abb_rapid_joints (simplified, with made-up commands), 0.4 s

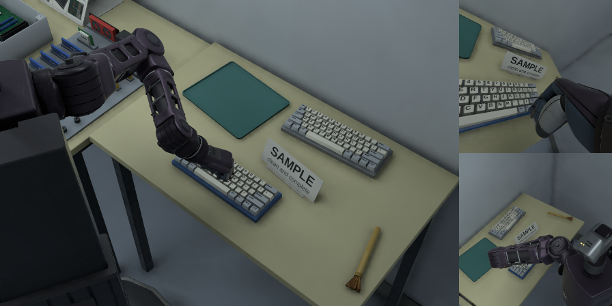R joints 64 31 142 143 -10 -81 -82, 17 -432 110, 1 0 -100, -28 -96 0, 0, tips 18 37 67, 14 40 105, 5 37 63, -9 33 55, -19 33 50. Torso joints 743. Base. Camera -845 -168 1260, 61 -21 -76, -35 -94 -2
MoveAbsJ [64.2,30.5,141.9,142.7,-10.3,-81.0,-82.1], v10, fine, tool0;
g_MoveTo 0.0;
Set_thumb [17.8,37.0,67.5];
Set_index [14.4,40.1,104.6];
Set_middle [5.1,36.6,62.5];
Set_ring [-8.7,33.4,55.5];
Set_little [-18.8,32.9,49.8];
Set_torso [742.7];
Set_base [0.0,0.0,0.0];

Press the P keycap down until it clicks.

MoveAbsJ [64.1,30.4,141.9,142.7,-10.3,-81.1,-82.1], v10, fine, tool0;
g_MoveTo 32.1;
Set_thumb [13.8,9.1,104.2];
Set_index [15.2,78.7,107.1];
Set_middle [3.2,54.5,98.3];
Set_ring [-9.7,42.4,88.7];
Set_little [-18.8,32.9,71.8];
Set_base [0.0,-0.2,0.0];
